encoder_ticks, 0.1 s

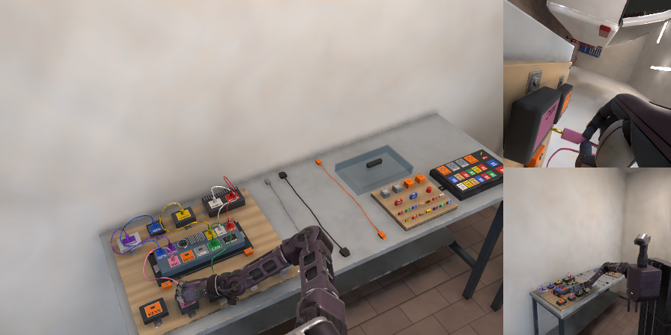R joints 35 78 -70 101 -69 -22 78, 529 -371 85, 83 -40 -40, 49 86 15, 0, tips 13 30 91, 16 43 91, 5 38 53, -8 36 47, -18 35 43. Torso joints 692. Base. Camera 28 376 1311, 23 -72 -65, -97 -25 -6
2447,2935,1254,3193,1260,1799,2936,0,13,30,91,16,43,91,5,38,53,-8,36,47,-18,35,43,692,0,0,2048

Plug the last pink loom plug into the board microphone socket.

2448,2936,1254,3194,1263,1800,2933,0,16,43,84,19,32,84,5,38,53,-9,35,47,-18,35,43,692,0,0,2048
